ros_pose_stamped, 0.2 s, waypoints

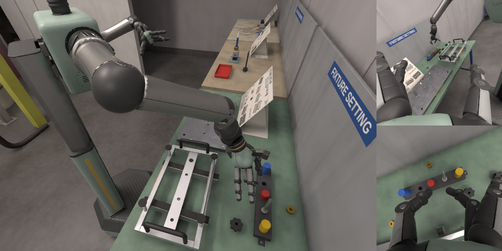R 377 -757 200, 27 -53 -81, -94 -34 -9, 27, tips 0 -23 145, 23 101 131, 0 21 146, -23 103 129. L 440 89 430, -23 -96 -14, -87 27 -42, 126, tips 0 76 145, 23 -103 129, 0 -74 147, -23 -103 129. Base. Camera -30 -919 772, 43 62 -66, 81 -59 -2
right_pose: {position: {x: 0.3769, y: -0.7574, z: 0.1999}, orientation: {x: 0.772, y: -0.555, z: 0.275, w: 0.142}}
right_gripper: {position: 0.0271}
right_thumb: {thumb_x: 0.0000, thumb_y: -0.0235, thumb_z: 0.1452}
right_index: {index_x: 0.0230, index_y: 0.1006, index_z: 0.1310}
right_middle: {middle_x: 0.0000, middle_y: 0.0214, middle_z: 0.1460}
right_ring: {ring_x: -0.0230, ring_y: 0.1028, ring_z: 0.1289}
left_pose: {position: {x: 0.4400, y: 0.0885, z: 0.4296}, orientation: {x: 0.328, y: -0.680, z: 0.509, w: 0.413}}
left_gripper: {position: 0.1261}
left_thumb: {thumb_x: 0.0000, thumb_y: 0.0755, thumb_z: 0.1450}
left_index: {index_x: 0.0230, index_y: -0.1026, index_z: 0.1292}
left_middle: {middle_x: 0.0000, middle_y: -0.0741, middle_z: 0.1465}
left_ring: {ring_x: -0.0230, ring_y: -0.1026, ring_z: 0.1292}
base: {forward: 0.0000, left: 0.0000, turn_left: 0.000}

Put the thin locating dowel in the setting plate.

right_pose: {position: {x: 0.3720, y: -0.7823, z: 0.1746}, orientation: {x: 0.800, y: -0.506, z: 0.271, w: 0.175}}
right_gripper: {position: 0.0269}
right_thumb: {thumb_x: 0.0000, thumb_y: -0.0234, thumb_z: 0.1452}
right_index: {index_x: 0.0230, index_y: 0.1030, index_z: 0.1287}
right_middle: {middle_x: 0.0000, middle_y: 0.0218, middle_z: 0.1460}
right_ring: {ring_x: -0.0230, ring_y: 0.1032, ring_z: 0.1293}
left_pose: {position: {x: 0.4405, y: 0.0883, z: 0.4294}, orientation: {x: 0.328, y: -0.680, z: 0.510, w: 0.413}}
left_thumb: {thumb_x: 0.0000, thumb_y: 0.0758, thumb_z: 0.1449}
left_index: {index_x: 0.0230, index_y: -0.1025, index_z: 0.1293}
left_ring: {ring_x: -0.0230, ring_y: -0.1025, ring_z: 0.1293}
base: {forward: 0.0002, left: 0.0000, turn_left: 0.000}
